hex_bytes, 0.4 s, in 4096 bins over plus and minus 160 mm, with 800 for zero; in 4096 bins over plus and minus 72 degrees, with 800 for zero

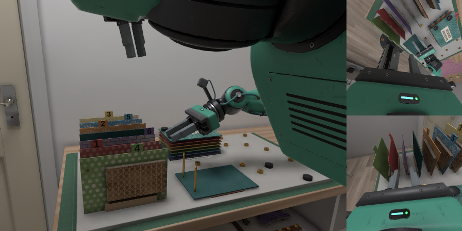R 3 230 653, -85 42 -32, -35 0 94, 30. L -88 9 604, 21 98 -7, 55 -6 84, 27. Base. Camera 1211, 1 26 97, 100 -2 0

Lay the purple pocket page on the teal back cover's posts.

7FE80B932800800800BA57B26AD8A97AE78A660C20800800800
